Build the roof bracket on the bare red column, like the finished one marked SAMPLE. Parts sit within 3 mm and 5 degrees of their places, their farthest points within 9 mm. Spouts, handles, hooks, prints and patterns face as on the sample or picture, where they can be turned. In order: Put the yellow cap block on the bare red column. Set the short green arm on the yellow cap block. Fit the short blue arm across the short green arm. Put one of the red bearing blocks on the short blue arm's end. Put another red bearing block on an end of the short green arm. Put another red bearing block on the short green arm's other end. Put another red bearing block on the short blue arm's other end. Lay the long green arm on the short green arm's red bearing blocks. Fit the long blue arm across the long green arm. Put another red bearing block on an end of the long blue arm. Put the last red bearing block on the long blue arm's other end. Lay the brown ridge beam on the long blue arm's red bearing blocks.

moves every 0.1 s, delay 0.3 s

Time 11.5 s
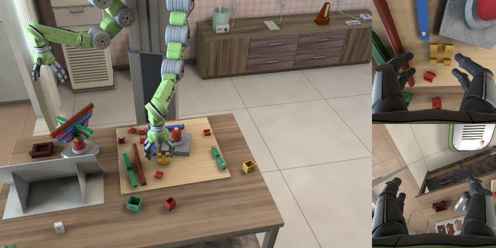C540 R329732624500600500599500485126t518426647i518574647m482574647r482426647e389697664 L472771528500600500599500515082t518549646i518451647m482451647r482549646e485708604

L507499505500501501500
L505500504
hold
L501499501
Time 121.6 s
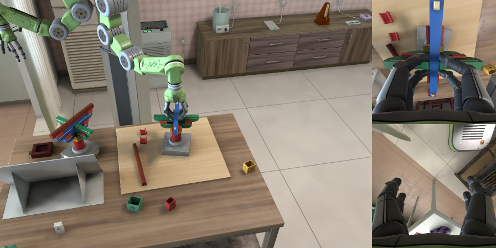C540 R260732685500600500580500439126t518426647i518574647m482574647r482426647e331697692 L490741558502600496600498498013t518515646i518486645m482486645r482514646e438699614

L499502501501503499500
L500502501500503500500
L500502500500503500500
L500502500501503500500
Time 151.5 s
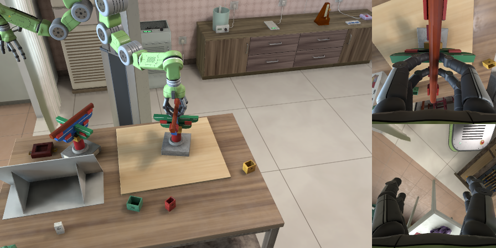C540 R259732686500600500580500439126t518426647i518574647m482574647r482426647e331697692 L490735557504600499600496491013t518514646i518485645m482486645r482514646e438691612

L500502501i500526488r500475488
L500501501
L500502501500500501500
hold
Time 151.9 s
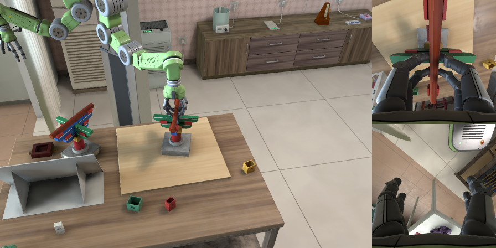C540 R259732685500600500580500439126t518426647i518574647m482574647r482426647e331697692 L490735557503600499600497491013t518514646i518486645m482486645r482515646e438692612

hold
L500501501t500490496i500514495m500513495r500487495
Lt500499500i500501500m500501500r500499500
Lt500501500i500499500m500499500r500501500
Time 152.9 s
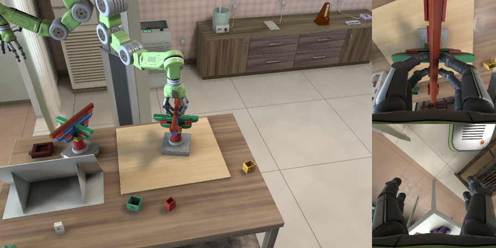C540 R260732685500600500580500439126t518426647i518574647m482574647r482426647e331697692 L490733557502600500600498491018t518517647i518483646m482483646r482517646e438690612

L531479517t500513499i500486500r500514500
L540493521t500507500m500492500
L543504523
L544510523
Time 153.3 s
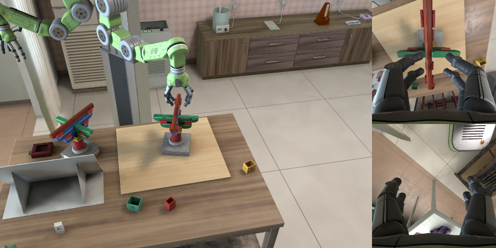C540 R260732685500600500580500439126t518426647i518574647m482574647r482426647e331697692 L495720560502600500600498491049t518533646i518468646m482468646r482532646e441684611

L543511522e523500501
L542510523e524499502
L541509523e525499502
L537508520e523499502
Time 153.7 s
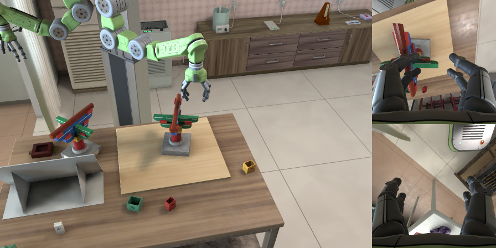C540 R260732685500600500580500439126t518426647i518574647m482574647r482426647e331697692 L514722569501600500600499491059t518538647i518463646m482463646r482538646e451682611

L530507516
L520505511
L511502506
L505501503
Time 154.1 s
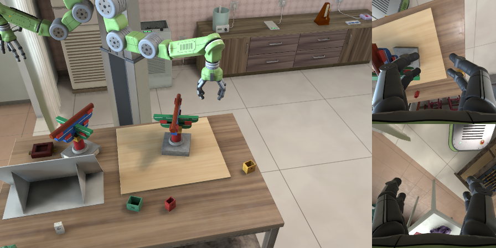C540 R260732685500600500580500439126t518426647i518574647m482574647r482426647e331697692 L531726578501600500600499491059t518538647i518463646m482463646r482538646e462681611

L501500502
hold
hold
hold
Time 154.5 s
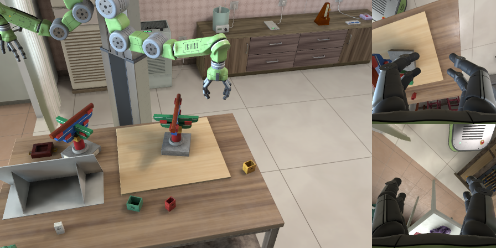C540 R260732685500600500580500439126t518426647i518574647m482574647r482426647e331697692 L536728581502600500600498491059t518538647i518463646m482463646r482538646e466680612

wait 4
L498499501
hold
hold
hold
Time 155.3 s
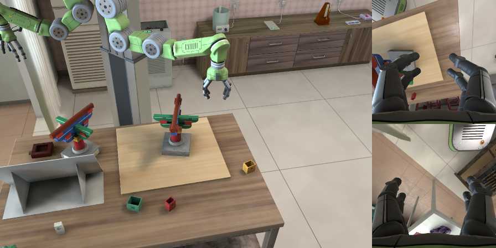C540 R260732685500600500580500439126t518426647i518574647m482574647r482426647e331697692 L536728581502600500600498491059t518538647i518463646m482463646r482538646e466681612

hold
hold
hold
hold
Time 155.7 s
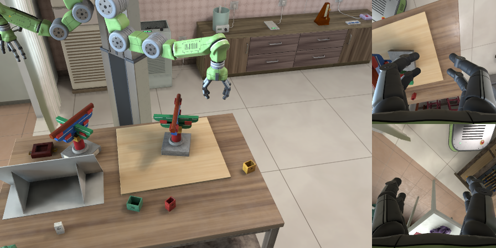C540 R260732685500600500580500439126t518426647i518574647m482574647r482426647e331697692 L536727581502600500600498491059t518538647i518463646m482463646r482538646e466681612

hold
hold
hold
hold
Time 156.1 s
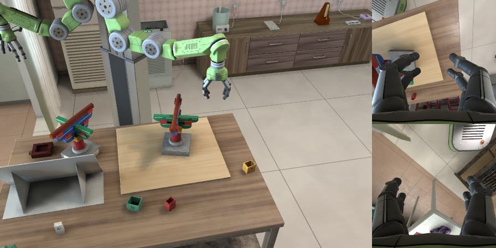C540 R260732685500600500580500439126t518426647i518574647m482574647r482426647e331697692 L536727581502600500600498491059t518538647i518463646m482463646r482538646e466681612

done
